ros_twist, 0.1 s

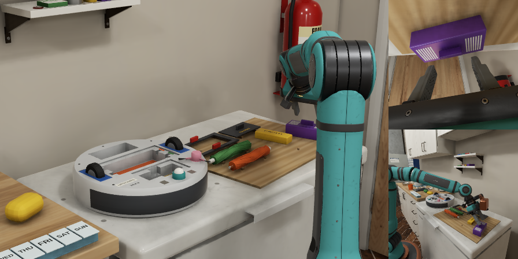R 527 -585 84, 14 -55 -82, 97 25 0, 60. Camera -509 1039 684, 64 -69 -33, -73 -68 1

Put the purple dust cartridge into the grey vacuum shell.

twist: {linear: {x: 0.001, y: 0.000, z: -0.058}, angular: {x: 0.00, y: 0.00, z: 0.00}}
gripper: {position: 0.060}
